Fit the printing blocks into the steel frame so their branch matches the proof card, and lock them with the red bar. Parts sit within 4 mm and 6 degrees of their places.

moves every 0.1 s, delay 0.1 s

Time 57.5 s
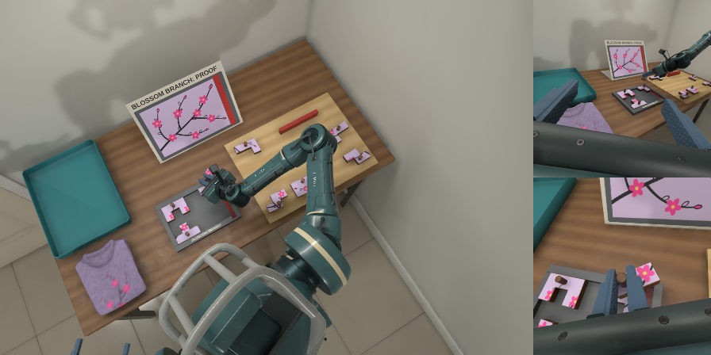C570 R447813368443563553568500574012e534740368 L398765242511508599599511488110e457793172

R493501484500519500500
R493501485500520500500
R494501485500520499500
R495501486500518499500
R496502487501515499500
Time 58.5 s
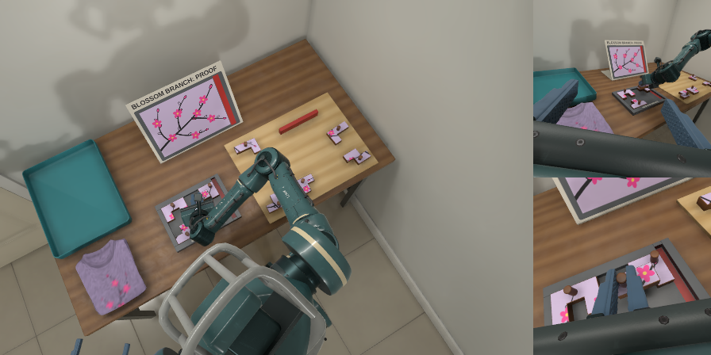C570 R442821356477562575595498530012e507757358 L398765242511508599599511488110e457793172

hold
hold
hold
hold
R500500501
R500502501
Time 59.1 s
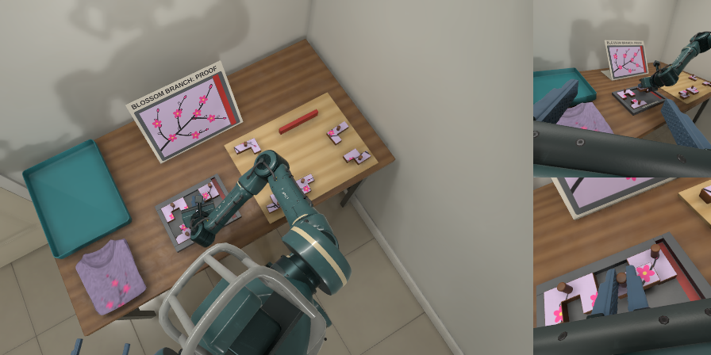C570 R442823356478562575595498530012e507757358 L398765242511508599599511488110e457793172

R500505501
R500508500
R500508500
R500508500
R500507501
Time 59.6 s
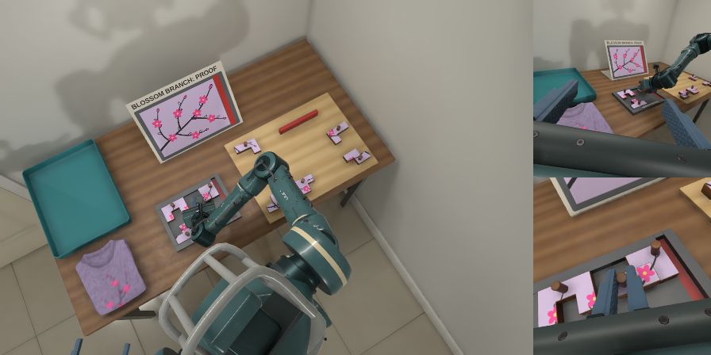C570 R442827356478562575595498530012e507759357 L398765242511508599599511488110e457793172

R500506502500499500500
R500505501
R501504500
R500502500
hold
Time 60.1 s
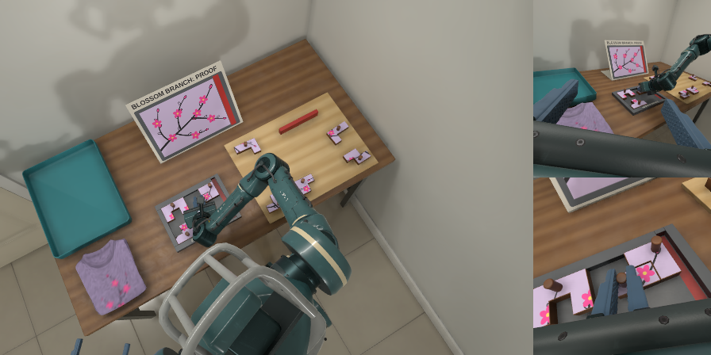C570 R443829357477562575595498531012e508760357 L398765242511508599599511488110e457793172

hold
R500500500500500500510
R500500500500500500509
hold
hold
R500495500e498494501
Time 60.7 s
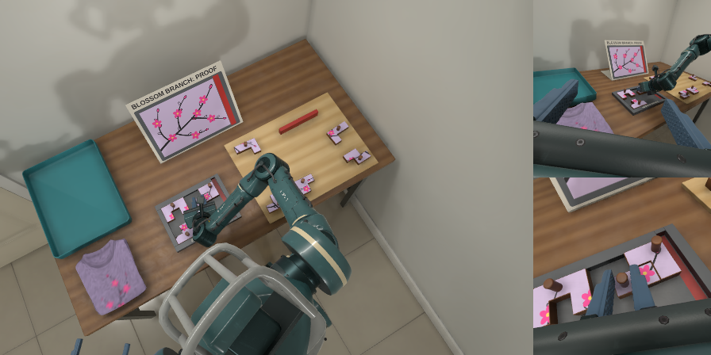C570 R443829357477562575595498531021e508760357 L398765242511508599599511488110e457793172

R500485500
R502476501500501500500
R506472505
R515475511500503500500
R527485519500506501500
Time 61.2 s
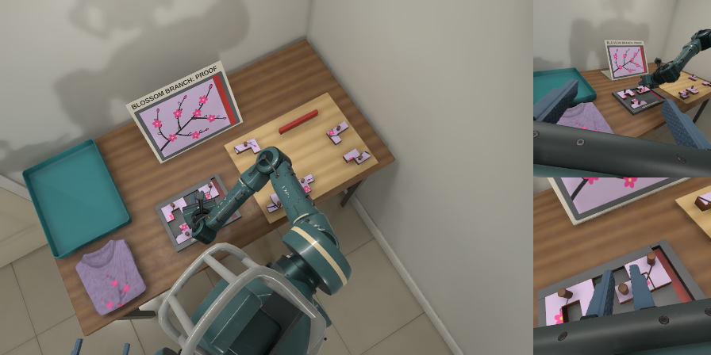C570 R446818359479563575596498529021e511753361 L398765242511508599599511488110e458793172

R536494526500508501500
R542498529500509501500
R545498530500510501500
R546499529500512501500e536491507
R546499528501513500500e534491505
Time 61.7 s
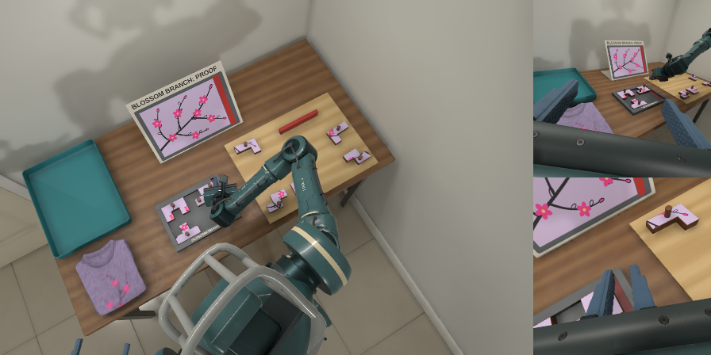C570 R469816374491562578599500511021e531749366 L398765242511508599599511488110e458793172

R547499528501514500500e534491503
R548498527500516500500
R548499525500517500500
R548499522500518500500
R548499520500519500500
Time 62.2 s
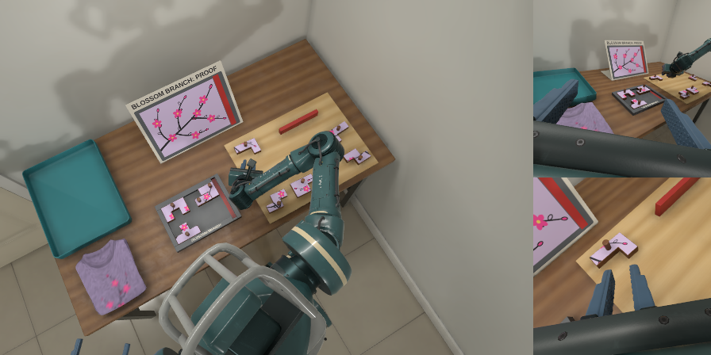C570 R495815387514562577598501481021e549745366 L398765242511508599599511488110e457793172

R546499517501519499500
R544500515501519499500
R542500512500518500500
R541500510500518500500
R539499509500519500500
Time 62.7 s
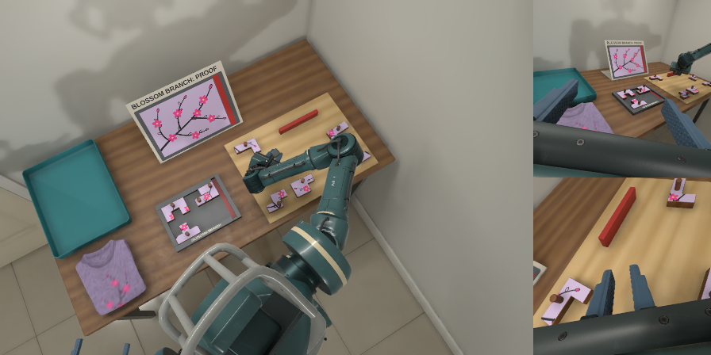C570 R519815394540562568586501448021e561743363 L398765242511508599599511488110e457793172

R538500507500519500500e512493497
R538500506500519500500e513494496
R536500505500518500500e511496496
R535500503500518499500e511497496
R534499502500519499500
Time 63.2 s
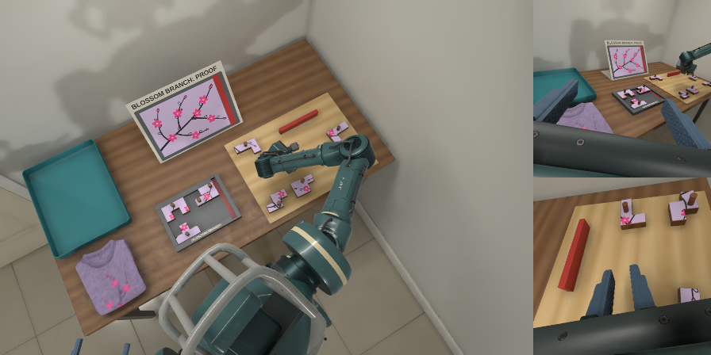C570 R539815397562561550563501422021e568741361 L398765242511508599599511488110e457793172

R534500501500519500500
R534501501500518500500
R532501500499518500500
R531500500499519500500
R531500499500519500500
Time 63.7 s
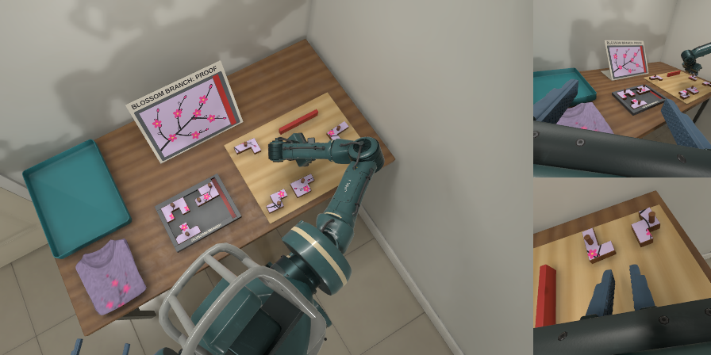C570 R557815397575561525531500405021e573740358 L398765242511508599599511488110e457793172

R531500499500518500500
R530500499500518500504
R529501498500518500500
R529501497500519500500
R528500498499519500500
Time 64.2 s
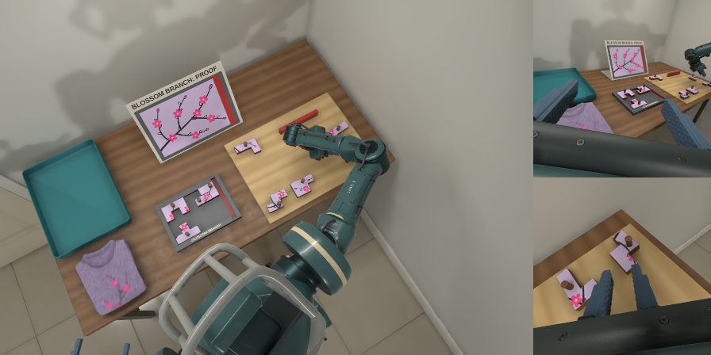C570 R574815396579561497496500400025e577739357 L398765242511508599599511488110e457793172

R528500498499518500505
R527500497500518500500
R526503497500517500500
R524508497500514500500
R520513497500510500500
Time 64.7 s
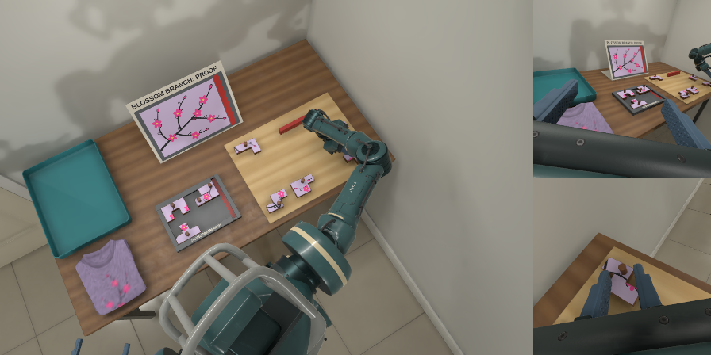C570 R588816395574561472465500406030e577740356 L398765242511508599599511488110e457793172

R514515497500505500500
R507512498500502500500
R502505499
hold
hold
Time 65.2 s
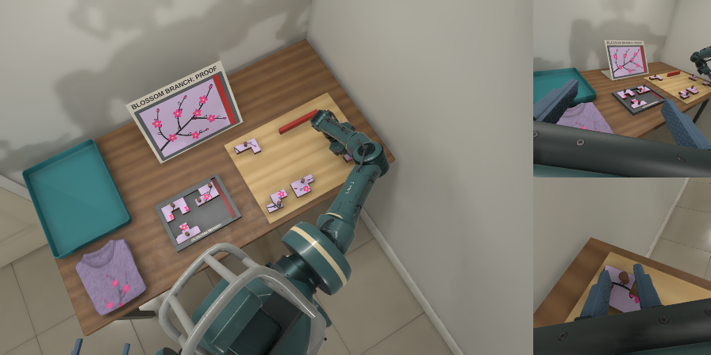C570 R592821393573561468460500408030e576742356 L398765242511508599599511488110e457793172

R504508499
R508516498
R508517498499500500500
R505515498
R502509499
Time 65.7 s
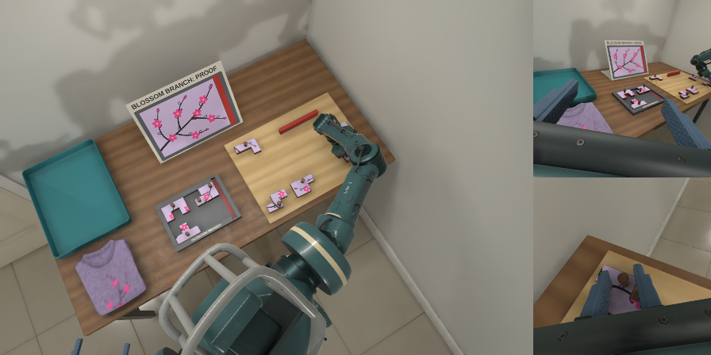C570 R595828393573561468460499408030e574745357 L398765242511508599599511488110e457793172

hold
hold
R500500500500499500470
R500500500e498497502
hold
hold
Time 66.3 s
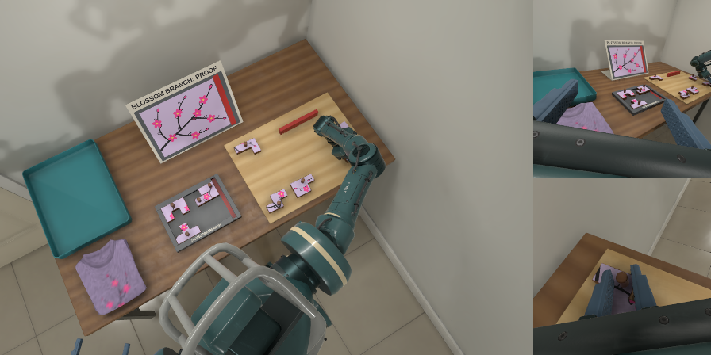C570 R595828393573561468461499408015e574745357 L398765242511508599599511488110e457793172

hold
hold
R500498500
R500489500
R500479500
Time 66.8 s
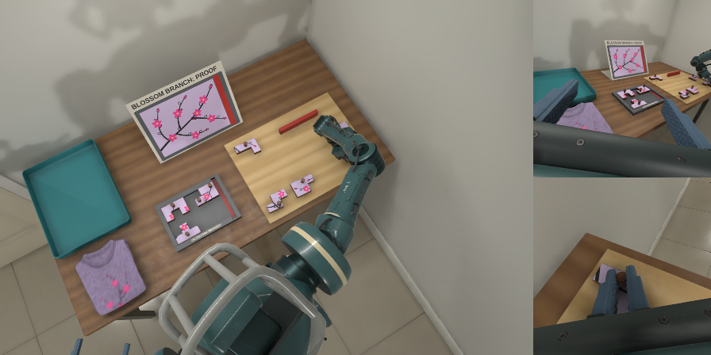C570 R595826393573561468461499408012e575744357 L398765242511508599599511488110e458793172

R500471500
R499468500500498499500
R495477498500494499500
R492488497500489500500
R489496497500485500500
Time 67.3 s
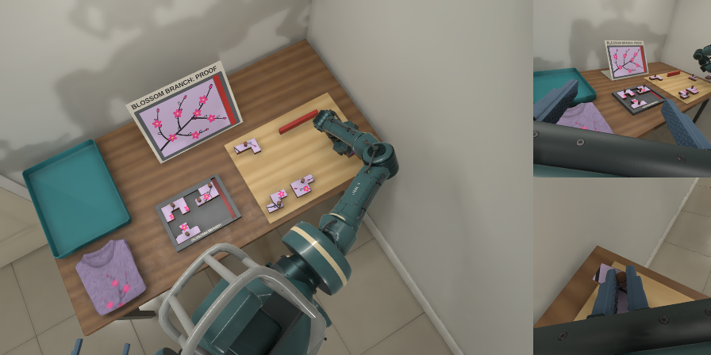C570 R593814392576561475469499405012e582737353 L398765242511508599599511488110e458793172

R486499496501483500500
R484500495501482500500
R485500495500481499500
R485499495500481499500
R484499496500481500500
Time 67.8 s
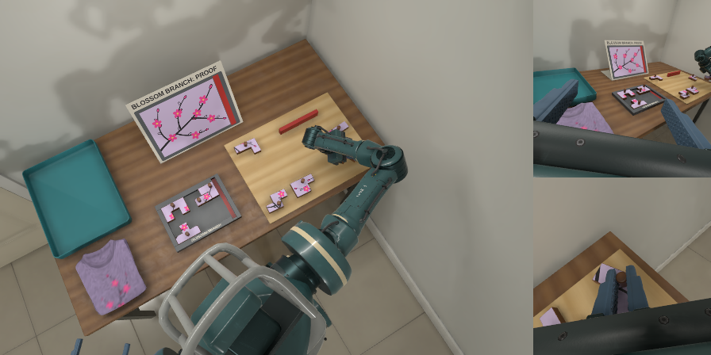C570 R585814389580560503504500400012e587735350 L398765242511508599599511488110e457793172

R484500496500481500500
R485500495500481500500
R484500495500481500500
R485499496500482500500
R491500497500489500500
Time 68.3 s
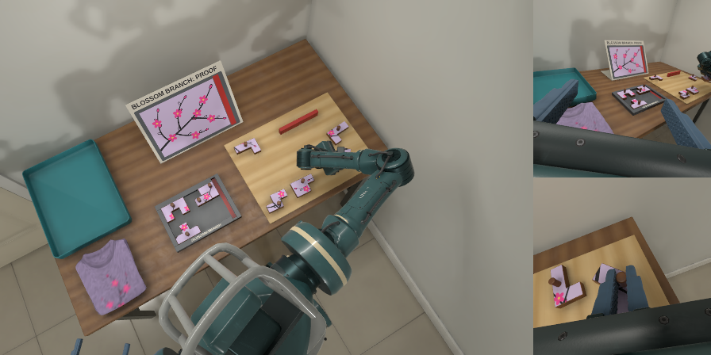C570 R576813387574560531539500408012e590733347 L398765242511508599599511488110e457793172

R497500499
hold
hold
R494500500500496500500
R487499499501492500500
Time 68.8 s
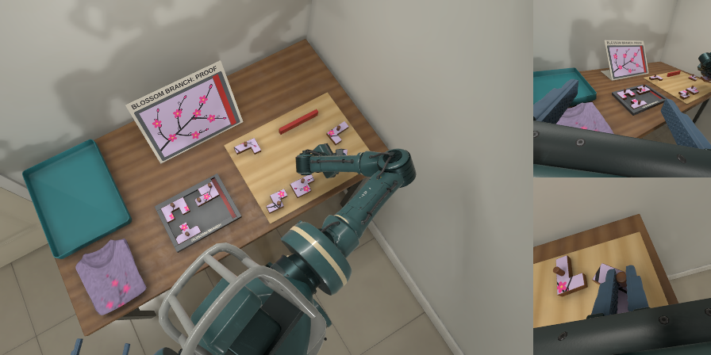C570 R575813387572561534544500410012e590733347 L398765242511508599599511488110e457793172

R479499499501488499500
R474499499501485498500
R470498499501482498500
R469498499501481499500
R469498498501481499500
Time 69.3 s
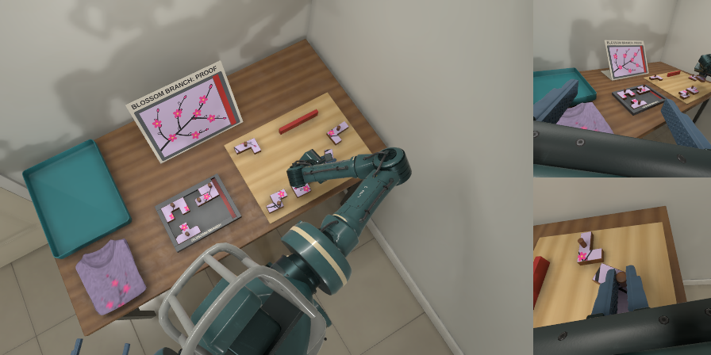C570 R560813387560558555568500426012e587735349 L398765242511508599599511488110e457793172

R469498498501481499500
R468499498501481499500
R468499498501481500500
R469498498502481500500
R469498498502481500500
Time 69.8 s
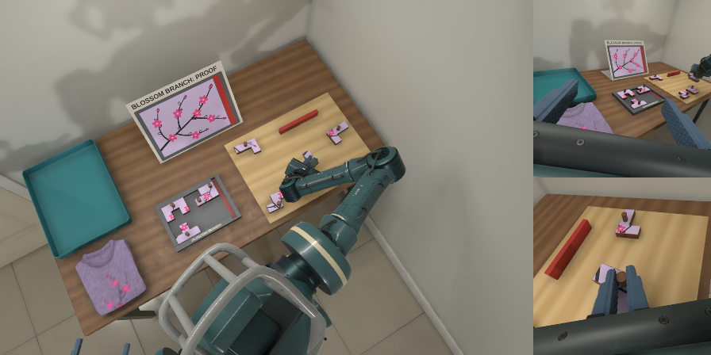C570 R543812386537556574589500455012e584738351 L398765242511508599599511488110e457793172

R469499497501481499500e495502504
R469499497501481499500e495501504
R469498497501481500500e496500503
R470498496501481500500
R470498496501481500500
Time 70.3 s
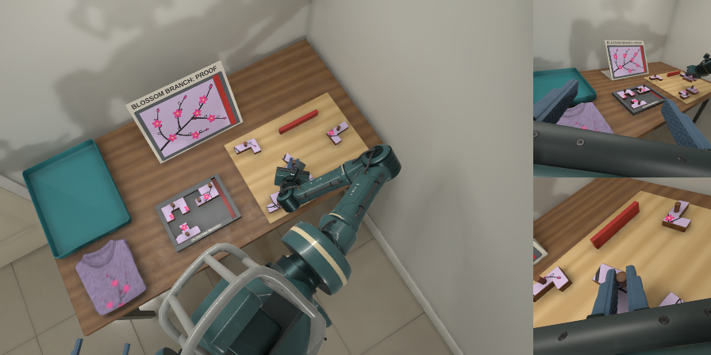C570 R526811384509555583599500490012e582739353 L398765242511508599599511488110e457793172

R470499495501481500500
R470499495501481500500
R471499494501481500500
R471499494501481500500
R471499493501481500500
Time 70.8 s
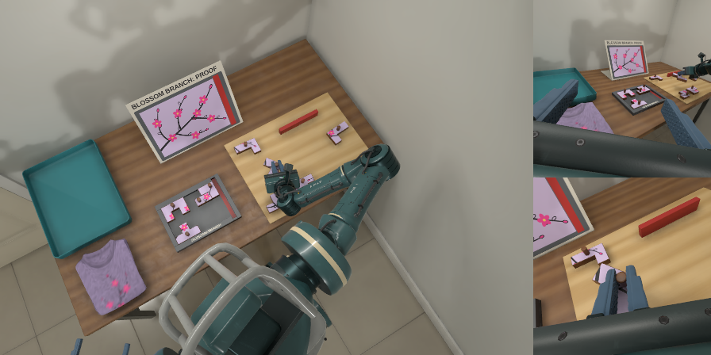C570 R510811381479553582597500525012e581739353 L398765242511508599599511488110e457793172

R471499493501480500500
R471499493500480500500
R472499492500481500500
R472499491500481500500
R472500491500481500500
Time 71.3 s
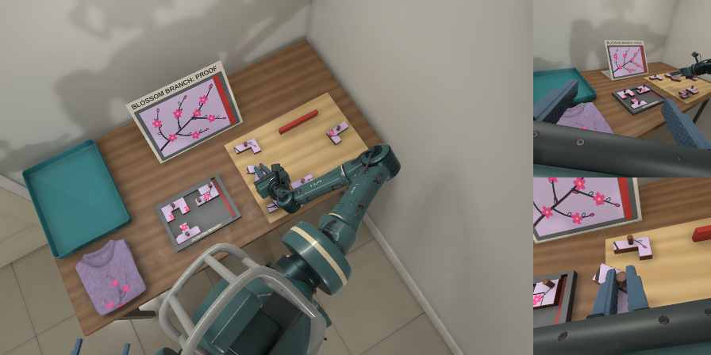C570 R494811377451553569581500558012e582739353 L398765242511508599599511488110e457793172

R473500491500481500500
R474500490500481500500
R474499488500481500500
R474499488500481500500
R474500488500481500500e492498506
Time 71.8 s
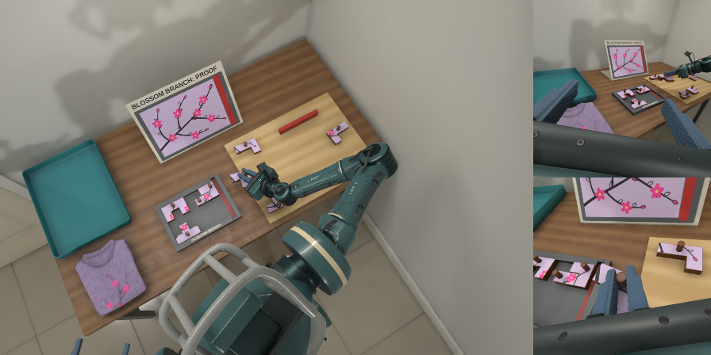C570 R480811372430553547556500583012e580739355 L398765242511508599599511488110e457793172

R474501488500481500500e488498508
R474500488500481499500
R475500487500481499500
R475500486500481499500
R476501486500481499500
